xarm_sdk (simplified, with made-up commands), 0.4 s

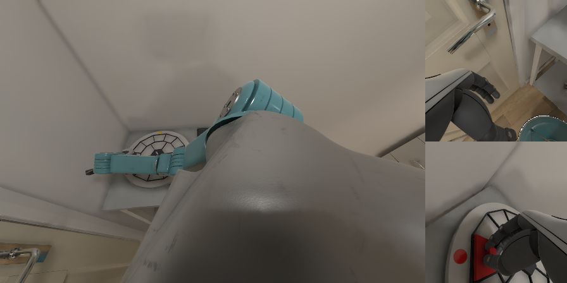R 531 -289 49, 0 1 -100, 39 -92 -1, 5, tips 16 35 124, 24 55 125, 7 54 125. L 312 109 172, -37 -30 -88, -87 -22 44, 60, tips 15 -9 124, 21 -84 125, 4 -84 125. Base. Head -73 52. Camera 57 -72 672, 18 -59 -78, -96 -29 0
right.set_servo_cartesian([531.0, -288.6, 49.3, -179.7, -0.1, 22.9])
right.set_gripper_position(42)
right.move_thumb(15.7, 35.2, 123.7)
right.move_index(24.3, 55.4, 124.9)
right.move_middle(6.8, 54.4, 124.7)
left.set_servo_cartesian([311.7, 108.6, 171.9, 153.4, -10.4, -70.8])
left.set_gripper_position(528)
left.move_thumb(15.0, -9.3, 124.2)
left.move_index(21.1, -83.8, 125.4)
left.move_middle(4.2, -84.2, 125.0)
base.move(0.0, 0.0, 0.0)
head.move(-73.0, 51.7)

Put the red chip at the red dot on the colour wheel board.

right.set_servo_cartesian([530.8, -288.6, 44.6, -179.7, -0.1, 22.8])
right.set_gripper_position(0)
right.move_thumb(16.4, 43.3, 121.5)
right.move_index(23.0, 50.5, 123.1)
right.move_middle(6.5, 50.7, 123.0)
left.set_gripper_position(532)
left.move_thumb(14.9, -9.1, 124.0)
left.move_index(21.1, -84.1, 125.4)
left.move_middle(4.2, -84.1, 124.9)
